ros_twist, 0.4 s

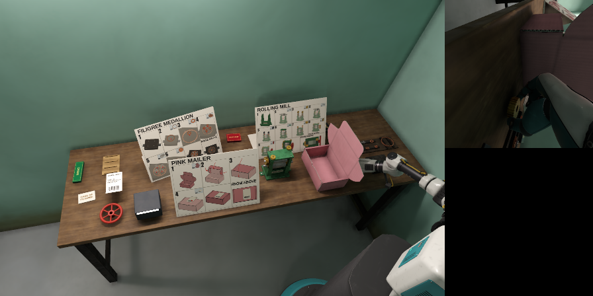R 422 -587 20, 65 -40 -65, 52 86 0, 22, tips 15 20 124, 15 71 126, 7 43 71, -10 40 63, -21 40 57. Base. Camera 256 632 1319, 44 -45 -77, -69 -73 3

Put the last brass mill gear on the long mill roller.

twist: {linear: {x: 0.048, y: -0.033, z: 0.196}, angular: {x: 0.00, y: 0.00, z: 0.02}}
gripper: {position: 0.007}
thumb: {thumb_x: 0.000, thumb_y: 0.000, thumb_z: 0.000}
index: {index_x: 0.000, index_y: -0.003, index_z: 0.000}
middle: {middle_x: 0.000, middle_y: 0.000, middle_z: -0.007}
ring: {ring_x: 0.000, ring_y: 0.000, ring_z: -0.006}
little: {little_x: 0.001, little_y: 0.003, little_z: -0.007}
cmd_vel: {linear: {x: 0.000, y: 0.000}, angular: {z: 0.000}}
